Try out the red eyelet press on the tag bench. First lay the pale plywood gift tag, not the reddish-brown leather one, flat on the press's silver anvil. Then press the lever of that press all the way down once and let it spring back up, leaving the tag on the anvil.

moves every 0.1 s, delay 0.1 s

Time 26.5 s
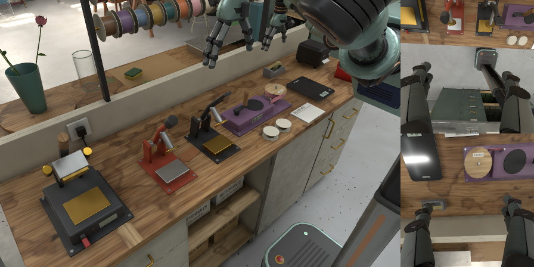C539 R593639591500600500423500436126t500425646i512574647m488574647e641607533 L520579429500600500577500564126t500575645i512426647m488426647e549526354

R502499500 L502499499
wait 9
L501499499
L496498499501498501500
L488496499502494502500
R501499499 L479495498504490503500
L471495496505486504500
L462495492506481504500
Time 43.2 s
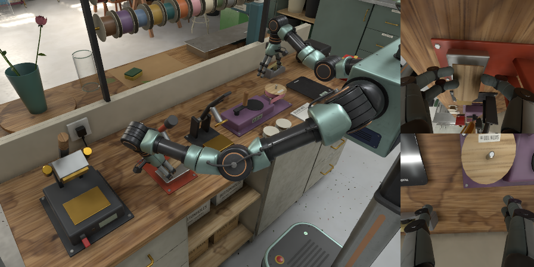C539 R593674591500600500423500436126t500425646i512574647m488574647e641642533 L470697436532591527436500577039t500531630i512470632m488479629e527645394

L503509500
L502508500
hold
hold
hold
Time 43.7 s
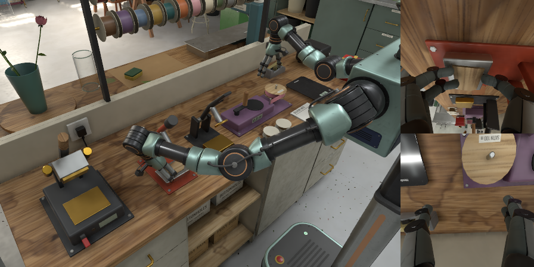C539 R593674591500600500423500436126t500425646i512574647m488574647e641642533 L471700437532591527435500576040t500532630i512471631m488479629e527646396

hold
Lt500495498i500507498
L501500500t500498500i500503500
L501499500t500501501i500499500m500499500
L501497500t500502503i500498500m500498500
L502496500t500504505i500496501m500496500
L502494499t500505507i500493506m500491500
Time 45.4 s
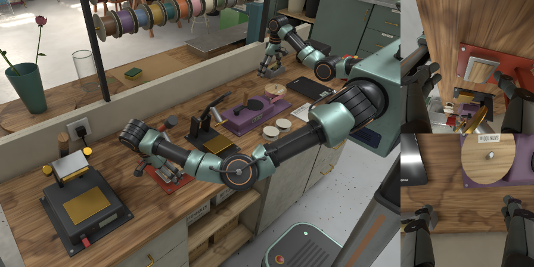C539 R593674591500600500423500436126t500425646i512574647m488574647e641642533 L471687424531592523425509565099t500559645i512442646m488443646e527641382

hold
L502499500
hold
R502496499 L502495499
R502490499e499490501 L502490500e499492504
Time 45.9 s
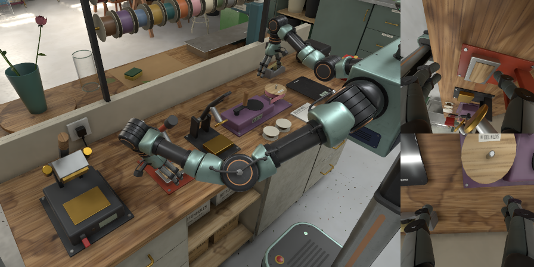C539 R593674591500600500423500436126t500425646i512574647m488574647e641642533 L471686423531593522424510564099t500559645i512442646m488442647e527641381

R502483500e499482501 L502483500e499484504
R502477500e499476501 L502477500e499479503
R502474499e499475501 L503473499e499478503
R502473499e499474501 L502472499e499477503
R501475499e499475501 L502474499e499477503
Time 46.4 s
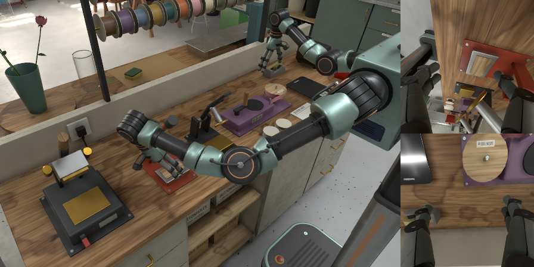C539 R593665591500600500423500436126t500425646i512574647m488574647e641634533 L471678423531593522424510565099t500559645i512442646m488442647e527633381

R502478500e499476501 L502477500e499479504
R502478500e499476501 L502477500e499480504
R502479500e500477501 L502478500e499480504
R502478499e499477500 L502478499e499480503
R502478499e499477500 L502477499e499479503
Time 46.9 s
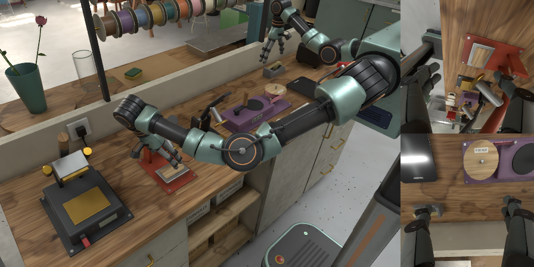C539 R593653591500600500423500436126t500425646i512574647m488574647e641623534 L471666423531593522424510565099t500559645i512442646m488442647e527621381

R502478499e499477501 L502477499e499479504
R501479500e499477501 L502478500e499480504
R501479500e499477501 L502479500e500480504
R502478500e499477501 L502478500e500480503
R502478499e500477500 L503478500e500479503
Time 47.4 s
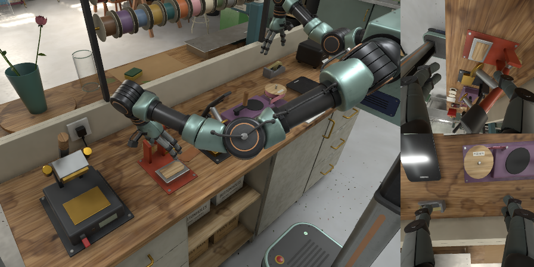C539 R593642591500600500423500436126t500425646i512574647m488574647e641612534 L471655423531593522424510565099t500559645i512442646m488442647e527610381

R502479499e500477500 L503478500e500479504
R502482499e500478500 L502481499e500480504
R502488500e500483500 L502487499e500485505
R502494500
hold
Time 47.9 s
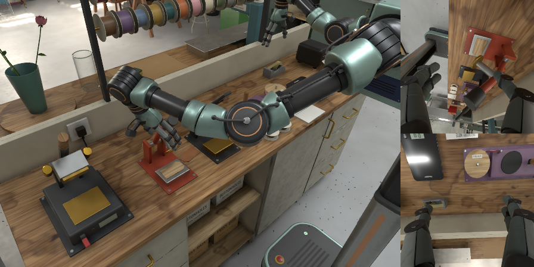C539 R593633591500600500423500436126t500425646i512574647m488574647e641602533 L471645423531593522424510565099t500559645i512442646m488442647e527600381

L502498500
hold
hold
L504498501499497500500
L505500503498493501500
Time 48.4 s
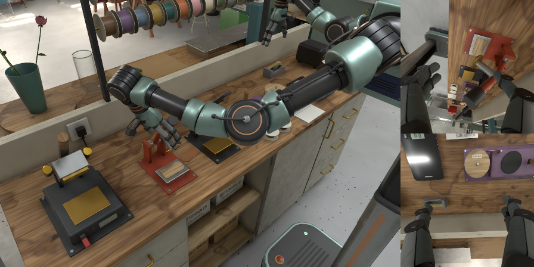C539 R593633591500600500423500436126t500425646i512574647m488574647e641601533 L471645423531593522424510565099t500559645i512442646m488442647e527600381

L506501506496489502500
L506502508494486502500
L507502509494484502500
L507503510494482503500
L508503509494482503500
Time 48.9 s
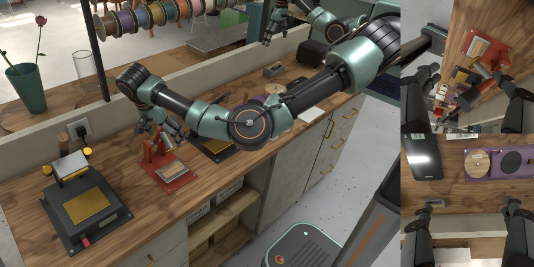C539 R593633591500600500423500436126t500425646i512574647m488574647e641601533 L473647427524595520413512547099t500559645i512442646m488442647e529601377

L508503509494482503500
L508503509494482503500
L508503510494482502500
L508503510494482502500
L507503510494482503500
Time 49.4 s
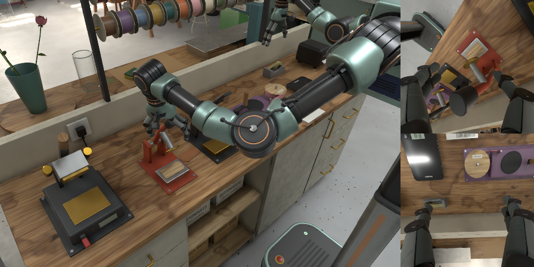C539 R593633591500600500423500436126t500425646i512574647m488574647e641601533 L476649432513598515401511513099t500559645i512442646m488442647e532605376

L507504509494482503500
L506504509494482503500
L505504509494482503500
L503504509494482503500
L501505508494483503500
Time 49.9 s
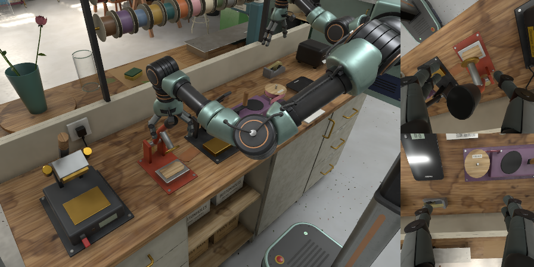C539 R593633591500600500423500436126t500425646i512574647m488574647e641601533 L478652436505600508402506483099t500559645i512442646m488442647e534609379

L499506507495484502500
L498505505496487502500
L499503503498492501500
L500501501499496501500
hold
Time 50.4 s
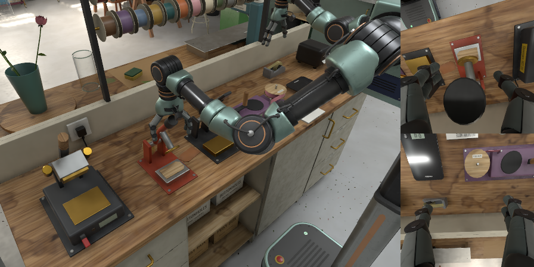C539 R593633591500600500423500436126t500425646i512574647m488574647e641601533 L476655439500600500409500459099t500559645i512442646m488442647e535614387

hold
hold
L502506499500500500500
L503513497
L509520491
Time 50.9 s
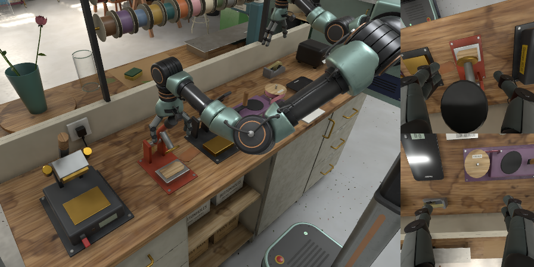C539 R593633591500600500423500436126t500425646i512574647m488574647e641601533 L477657439500600500409500458099t500559645i512442646m488442647e535615388

L515522483
L521530476
L522535474
R499500500 L521537476
L519538478
